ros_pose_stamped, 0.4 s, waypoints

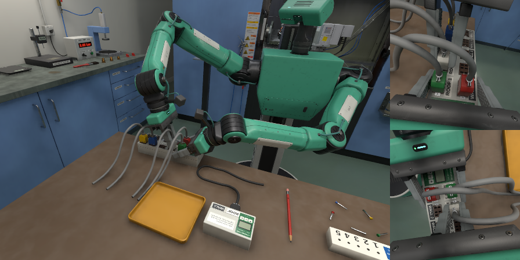R 588 -429 70, 3 32 -95, 100 -10 0, 17. L 565 -405 35, -8 -82 -57, -100 10 0, 78. Camera 1148 -217 460, -84 -20 -50, -25 97 3
right_pose: {position: {x: 0.5877, y: -0.4292, z: 0.0699}, orientation: {x: -0.730, y: -0.663, z: -0.123, w: 0.111}}
right_gripper: {position: 0.0167}
left_pose: {position: {x: 0.5647, y: -0.4049, z: 0.0347}, orientation: {x: 0.595, y: -0.658, z: 0.311, w: 0.341}}
left_gripper: {position: 0.0779}

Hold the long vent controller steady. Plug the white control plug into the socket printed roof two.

right_pose: {position: {x: 0.5879, y: -0.4295, z: 0.0583}, orientation: {x: -0.730, y: -0.663, z: -0.121, w: 0.115}}
right_gripper: {position: 0.0000}
left_pose: {position: {x: 0.5658, y: -0.4056, z: 0.0217}, orientation: {x: 0.599, y: -0.659, z: 0.306, w: 0.336}}
left_gripper: {position: 0.0677}
